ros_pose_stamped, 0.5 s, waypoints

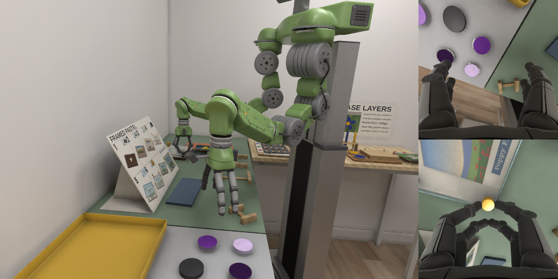R 469 -298 50, 0 8 -100, -100 -1 0, 20, tips 18 -18 146, 18 18 147, -18 6 143, -18 -7 143. L 411 393 139, 0 0 -100, 17 -98 0, 126, tips 18 74 147, 18 -74 147, -18 -74 147, -18 74 147. Base. Camera 549 1036 478, -16 -95 -26, -99 15 4
right_pose: {position: {x: 0.4687, y: -0.2977, z: 0.0498}, orientation: {x: -0.710, y: 0.703, z: 0.029, w: 0.027}}
right_gripper: {position: 0.0197}
right_thumb: {thumb_x: 0.0179, thumb_y: -0.0176, thumb_z: 0.1462}
right_index: {index_x: 0.0184, index_y: 0.0181, index_z: 0.1466}
right_middle: {middle_x: -0.0184, middle_y: 0.0064, middle_z: 0.1426}
right_ring: {ring_x: -0.0184, ring_y: -0.0070, ring_z: 0.1428}
left_pose: {position: {x: 0.4113, y: 0.3932, z: 0.1390}, orientation: {x: -0.996, y: -0.087, z: -0.001, w: 0.001}}
left_gripper: {position: 0.1261}
left_thumb: {thumb_x: 0.0184, thumb_y: 0.0740, thumb_z: 0.1466}
left_index: {index_x: 0.0184, index_y: -0.0741, index_z: 0.1465}
left_middle: {middle_x: -0.0184, middle_y: -0.0741, middle_z: 0.1465}
left_ring: {ring_x: -0.0184, ring_y: 0.0741, ring_z: 0.1465}
base: {forward: 0.0000, left: 0.0000, turn_left: 0.000}

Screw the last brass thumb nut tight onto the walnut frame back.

right_pose: {position: {x: 0.4846, y: -0.3087, z: 0.0494}, orientation: {x: -0.214, y: 0.976, z: 0.011, w: 0.037}}
right_gripper: {position: 0.0048}
right_thumb: {thumb_x: 0.0181, thumb_y: -0.0079, thumb_z: 0.1426}
right_index: {index_x: 0.0184, index_y: 0.0042, index_z: 0.1408}
right_middle: {middle_x: -0.0184, middle_y: 0.0038, middle_z: 0.1416}
right_ring: {ring_x: -0.0184, ring_y: -0.0044, ring_z: 0.1415}
left_pose: {position: {x: 0.4114, y: 0.3930, z: 0.1390}, orientation: {x: -0.996, y: -0.087, z: -0.001, w: 0.001}}
